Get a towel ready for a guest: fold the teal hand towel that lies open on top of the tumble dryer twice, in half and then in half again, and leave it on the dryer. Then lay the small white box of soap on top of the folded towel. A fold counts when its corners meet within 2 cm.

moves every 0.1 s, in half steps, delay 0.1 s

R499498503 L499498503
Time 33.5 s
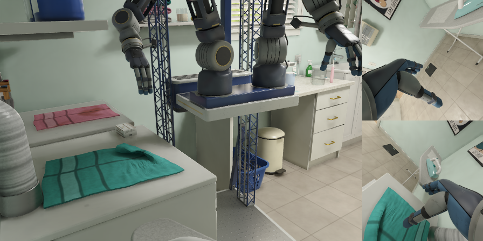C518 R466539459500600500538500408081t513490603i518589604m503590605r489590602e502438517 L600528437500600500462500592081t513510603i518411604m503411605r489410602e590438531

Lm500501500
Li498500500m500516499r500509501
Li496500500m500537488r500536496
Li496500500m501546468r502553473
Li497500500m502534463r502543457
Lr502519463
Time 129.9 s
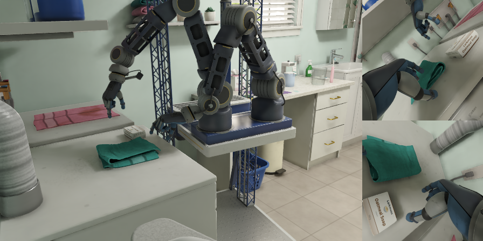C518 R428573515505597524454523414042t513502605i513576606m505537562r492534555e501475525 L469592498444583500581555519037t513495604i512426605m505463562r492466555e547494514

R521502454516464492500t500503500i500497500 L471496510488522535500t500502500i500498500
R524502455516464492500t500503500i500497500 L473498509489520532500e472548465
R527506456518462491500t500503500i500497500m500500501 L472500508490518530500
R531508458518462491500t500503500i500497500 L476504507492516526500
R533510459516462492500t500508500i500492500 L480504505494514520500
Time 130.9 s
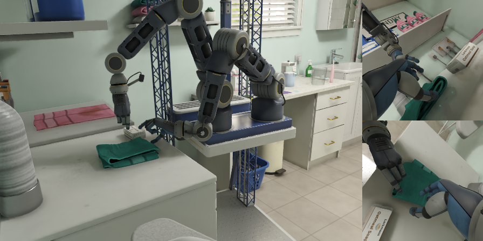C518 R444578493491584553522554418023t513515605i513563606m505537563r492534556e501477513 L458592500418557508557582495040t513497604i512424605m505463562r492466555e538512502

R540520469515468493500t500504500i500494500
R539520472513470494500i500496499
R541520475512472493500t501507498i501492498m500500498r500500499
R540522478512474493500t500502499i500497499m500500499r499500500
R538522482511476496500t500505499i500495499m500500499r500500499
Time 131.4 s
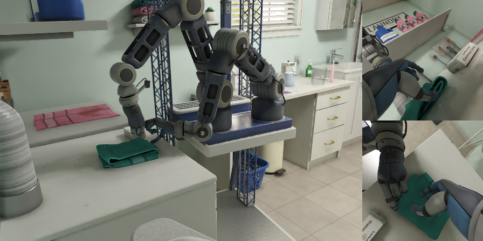C518 R455584485480578560546561435011t513522604i513555604m505537562r491534555e501479506 L458592500418557508557582495040t513497604i512424605m505463562r492466555e539512502

R537522484510478497500t500507499i501493499m500500497r500500497
R535522488509480495500
R533520492507484496500t499497501i499506501m500500502r500500501
R530520496505488497500m500500502r500500503
R528520500503492498500t500494501m500500502
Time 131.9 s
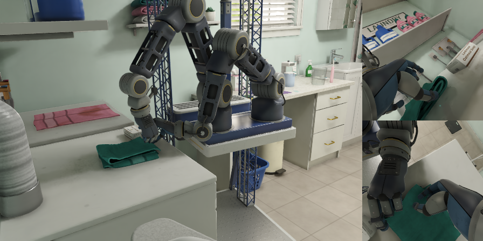C518 R463590482472574561558564449010t512524604i513555605m505536561r491534554e502481500 L458592500418557508557582495040t513497604i512424605m505463562r492466555e539512502

R524518504502496499500m500500501
R515510505
hold
hold
hold
R498504501 L497500502
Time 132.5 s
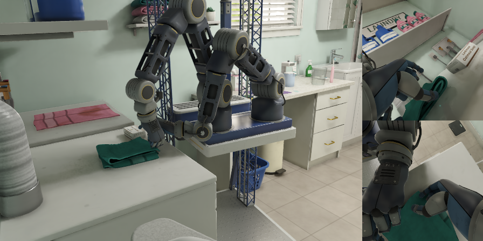C518 R467593482472573562559564451014t513521604i513558605m505536562r491534556e502481499 L458592500418557508557582495040t513497604i512424605m505463562r492466555e539512502

R497512502 L494500501
R498516504 L489500502
R498514504 L488502503e502506492
R499512503 L488502503e506508487
R501510502 L489500502e505506490
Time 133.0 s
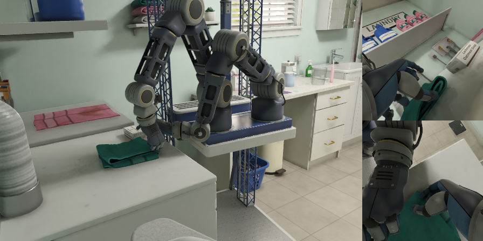C518 R466597482472573562559564451014t513521604i513557605m505536562r491534556e500483497 L456593500418557508557582495040t513497604i512424605m505463562r492466555e539514500

R501508502 L490498506e501504497
L489496509
R499502503i500502501 L489498509
Ri500503501 L491498508
L490498506
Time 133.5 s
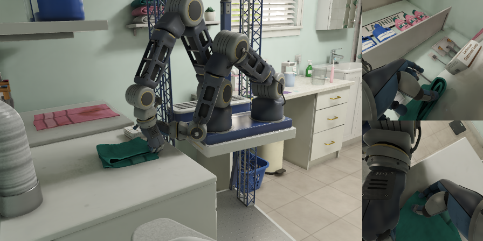C518 R466598482472574561559564451012t513521604i513555605m505536562r491534556e499483496 L453593501418557508557582495040t513497604i512424605m505463562r492466555e538514500

Ri499505501 L490496506
L491496505
L490496503e505504492
Ri499506501 L490496499
L491498496
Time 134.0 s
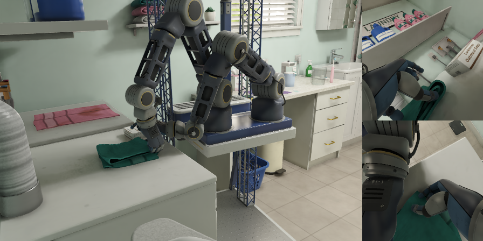C518 R466598482472574561559564451012t513521604i513555605m505536562r491534556e499483496 L450593501418557508557582495040t513497604i512424605m505463562r492466555e538515500

Ri499507501 L492498498
L493498497
Ri499507501
Ri499508501
hold
Ri499508501
Ri499509501
L503496501
L505494497
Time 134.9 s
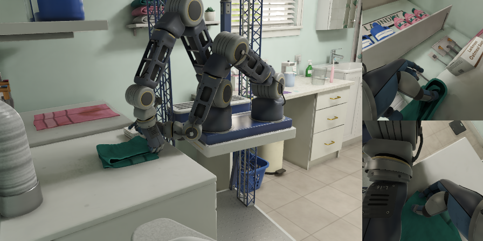C518 R466598482472574561559564451013t513521604i513556605m505536562r491534556e499483496 L449593500418557508557582495040t513497604i512424605m505463562r492466555e538515500

Ri498509501 L508492493
L506494491
Ri498510501 L506496491
L505498490
L505498490
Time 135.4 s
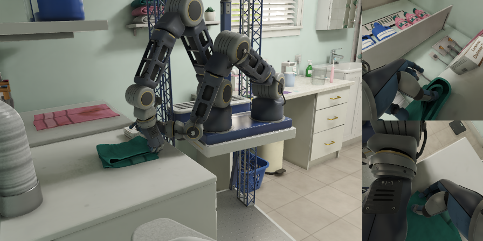C518 R466598482472574562559564451013t513521604i513556605m505536562r491534556e499483496 L450591498418557508557582495040t513497604i512424605m505463562r492466555e539515499

L505500492
Ri499511501
hold
hold
L498500501
R501502502 L496500500
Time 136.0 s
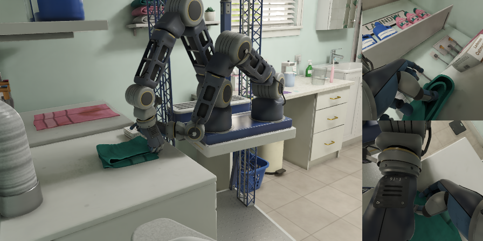C518 R466598482472574561559564451013t513521604i513557605m505537562r491534556e499483496 L451592496418557508557582495040t513497604i512424605m505463562r492466555e540515498

L495500499
R501504502i498511501 L495500499
L496502500
Ri498512501 L497504502
L498504501
